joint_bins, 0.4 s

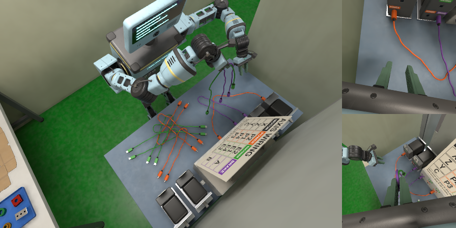R joints 136 -2 -63 62 98 -83 3, 505 147 509, 23 60 -77, 93 -36 0, 6. L joints 94 90 -75 117 79 -60 21, 468 454 152, 47 -8 -88, -17 -99 0, 31. Torso joints 440. Base. Camera 807 -381 1198, -37 23 -90, 64 76 -7

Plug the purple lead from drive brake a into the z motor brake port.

115 130 122 171 124 146 149 0 128 129 128 128 128 129 127 72 128 128 128 128
